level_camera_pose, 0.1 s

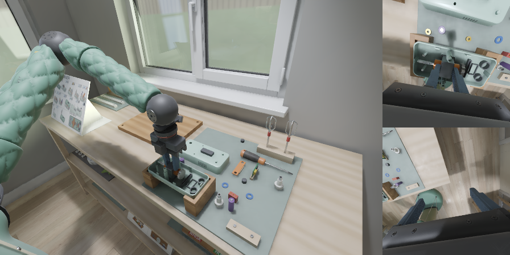R 308 235 126, 0 100 0, 74 0 -67, 110. L -98 441 463, 0 100 0, 80 1 -61, 29. Base. Camera 553, -4 54 84, 100 7 0
R577559282500600500574500433110 L476610366500600500580501439029 B500500500

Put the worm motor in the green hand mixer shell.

L476611366500600500580501439044
